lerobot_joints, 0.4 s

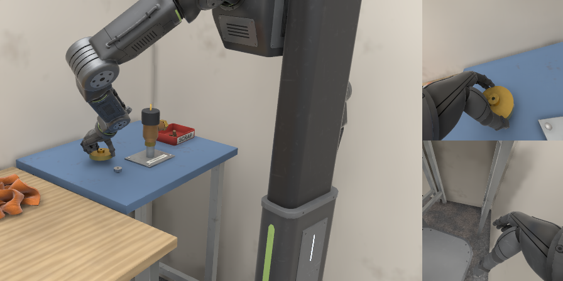R joints -19 10 -3 29 -32 29 59, 106 -242 635, -7 36 -93, 98 -15 -13, 81, tips 13 -10 103, 18 89 104, 3 90 105, -11 90 102, -24 88 86. L joints 35 46 -85 85 -6 -40 128, 491 229 860, 19 -34 -92, -87 -49 0, 68, tips 13 1 104, 20 -79 105, 5 -80 105, -8 -34 48, -18 -34 44. Torso joints 931. Base. Camera -701 929 1402, 67 -66 -34, -69 -72 6
{"right_j1.pos": -19.2, "right_j2.pos": 10.1, "right_j3.pos": -3.4, "right_j4.pos": 29.5, "right_j5.pos": -31.9, "right_j6.pos": 29.1, "right_j7.pos": 58.9, "right_grip.pos": 100, "right_thumb_x.pos": 12.6, "right_thumb_y.pos": -10.4, "right_thumb_z.pos": 103.3, "right_index_x.pos": 17.7, "right_index_y.pos": 89.0, "right_index_z.pos": 104.3, "right_middle_x.pos": 3.3, "right_middle_y.pos": 89.6, "right_middle_z.pos": 105.3, "right_ring_x.pos": -10.5, "right_ring_y.pos": 89.9, "right_ring_z.pos": 102.2, "right_little_x.pos": -23.6, "right_little_y.pos": 87.9, "right_little_z.pos": 85.7, "left_j1.pos": 35.3, "left_j2.pos": 46.4, "left_j3.pos": -85.2, "left_j4.pos": 85.1, "left_j5.pos": -6.0, "left_j6.pos": -39.5, "left_j7.pos": 127.9, "left_grip.pos": 84, "left_thumb_x.pos": 12.6, "left_thumb_y.pos": 1.2, "left_thumb_z.pos": 104.3, "left_index_x.pos": 19.8, "left_index_y.pos": -78.7, "left_index_z.pos": 105.4, "left_middle_x.pos": 5.3, "left_middle_y.pos": -79.8, "left_middle_z.pos": 105.2, "left_ring_x.pos": -8.1, "left_ring_y.pos": -34.2, "left_ring_z.pos": 48.4, "left_little_x.pos": -18.0, "left_little_y.pos": -34.0, "left_little_z.pos": 43.7, "t1.pos": 931.5, "forward.pos": 0.0, "left.pos": 0.0, "turn_left.pos": 0.0}

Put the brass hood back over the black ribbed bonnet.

{"right_j1.pos": -18.9, "right_j2.pos": 10.1, "right_j3.pos": -3.3, "right_j4.pos": 28.8, "right_j5.pos": -31.8, "right_j6.pos": 29.5, "right_j7.pos": 58.7, "right_grip.pos": 100, "right_thumb_x.pos": 12.5, "right_thumb_y.pos": -10.3, "right_thumb_z.pos": 103.3, "right_index_x.pos": 17.8, "right_index_y.pos": 89.0, "right_index_z.pos": 104.3, "right_middle_x.pos": 3.3, "right_middle_y.pos": 89.6, "right_middle_z.pos": 105.3, "right_ring_x.pos": -10.6, "right_ring_y.pos": 89.9, "right_ring_z.pos": 102.2, "right_little_x.pos": -23.6, "right_little_y.pos": 87.8, "right_little_z.pos": 85.8, "left_j1.pos": 40.5, "left_j2.pos": 53.4, "left_j3.pos": -85.9, "left_j4.pos": 100.7, "left_j5.pos": 1.8, "left_j6.pos": -46.3, "left_j7.pos": 120.6, "left_grip.pos": 66, "left_thumb_x.pos": 13.6, "left_thumb_y.pos": -14.7, "left_thumb_z.pos": 105.0, "left_index_x.pos": 19.0, "left_index_y.pos": -70.0, "left_index_z.pos": 106.0, "left_middle_x.pos": 5.4, "left_middle_y.pos": -73.0, "left_middle_z.pos": 105.7, "left_ring_x.pos": -8.1, "left_ring_y.pos": -34.3, "left_ring_z.pos": 48.4, "left_little_x.pos": -18.0, "left_little_y.pos": -35.0, "left_little_z.pos": 42.7, "t1.pos": 932.0, "forward.pos": -0.1, "left.pos": 0.0, "turn_left.pos": 0.0}
